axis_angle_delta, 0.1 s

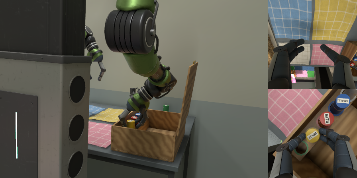R 321 -102 885, 32 35 -88, 75 -67 0, 36, tips 0 -26 145, 12 26 146, -12 28 147. L 576 219 1018, 0 0 -100, -1 -100 0, 44, tips 0 31 146, 12 -30 147, -12 -30 147. Base. Camera -559 -438 1200, 92 35 -18, 36 -93 5

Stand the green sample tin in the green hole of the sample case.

right position: 0.0 0.0 0.2; gripper: 3.6; thumb: 0.0 0.0 0.0; index: 0.0 0.0 0.0; middle: 0.0 0.1 0.0
left position: 0.0 0.0 0.0; gripper: 4.4; thumb: 0.0 0.0 0.0; index: 0.0 -0.1 0.0; middle: 0.0 -0.1 0.0
base: 0.0 0.0 0.0
